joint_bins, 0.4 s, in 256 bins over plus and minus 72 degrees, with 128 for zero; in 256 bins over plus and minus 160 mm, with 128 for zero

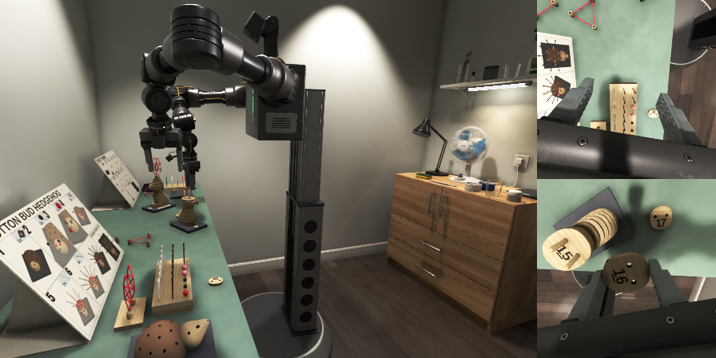R joints 90 10 -120 115 -62 -13 -11, 396 -100 168, 0 0 -100, 39 -92 0, 53. L joints 104 52 -106 122 -69 10 -115, 439 275 322, -3 -23 -97, -99 10 0, 78. Torso joints 875. Base. Camera 297 1176 480, -20 -96 -22, -98 20 2

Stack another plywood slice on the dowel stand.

133 122 131 126 127 135 108 100 128 128 128 128 128 128 128 181 128 128 128 128
